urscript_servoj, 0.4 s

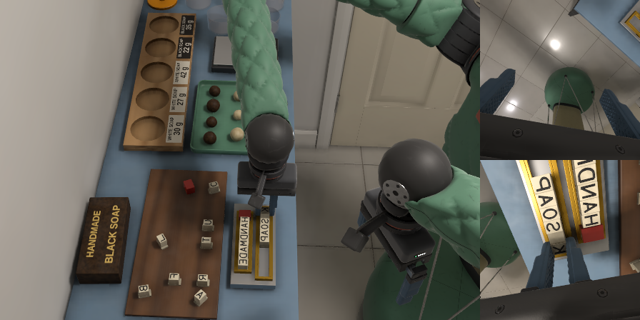R joints 114 35 -111 117 -75 75 10, 654 -55 40, 0 0 -100, 92 -39 0, 17. L joints 125 56 -99 121 -63 98 -115, 595 242 250, 0 0 -100, 0 -100 0, 110. Torso joints 492. Camera 974 611 1038, -24 -61 -76, -93 36 1
servoj([1.9910, 0.6034, -1.9365, 2.0416, -1.3158, 1.3144, 0.1772]) # right
rq_move(216) # right
servoj([2.1836, 0.9798, -1.7212, 2.1036, -1.1017, 1.7084, -2.0102]) # left
rq_move(0) # left
set_torso([0.492])

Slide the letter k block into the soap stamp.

servoj([1.9848, 0.5840, -1.9307, 2.0253, -1.3137, 1.3138, 0.1810]) # right
rq_move(255) # right
